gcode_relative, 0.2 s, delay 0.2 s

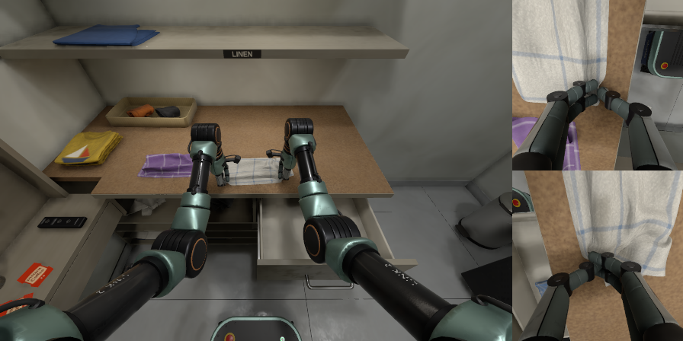R 630 -107 817, 7 9 -99, 100 -1 7, 0, tips 0 -1 143, 12 -5 144, -12 -1 144. L 603 124 818, 7 -9 -99, -100 0 -7, 0, tips 0 8 145, 12 -7 148, -12 -7 145. Base. Head 0 48. Camera 133 0 1402, 67 0 -74, 0 -100 0

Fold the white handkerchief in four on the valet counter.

T1 G91 G1 X0.0 Y-0.1 Z1.0
T2 G91 G1 X0.0 Y0.0 Z1.1
